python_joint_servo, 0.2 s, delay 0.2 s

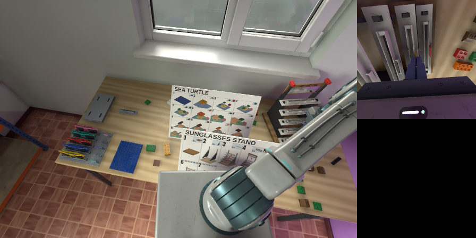R joints 57 65 5 71 -2 49 -149, 421 -493 104, -1 10 -99, -100 -8 0, 1. Torso joints 596. Base. Head 0 57. Camera -7 149 871, 54 0 -84, -1 -100 0
arm.servo_j([1.002, 1.133, 0.081, 1.240, -0.031, 0.862, -2.595])
arm.gripper.move(0.001)
torso.move(0.596)
base.move(0.000, 0.000, 0.000)
head.move(-0.005, 0.999)

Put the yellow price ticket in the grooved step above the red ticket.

arm.servo_j([0.962, 1.092, 0.044, 1.348, -0.059, 0.709, -2.549])
arm.gripper.move(0.000)
head.move(-0.008, 0.999)
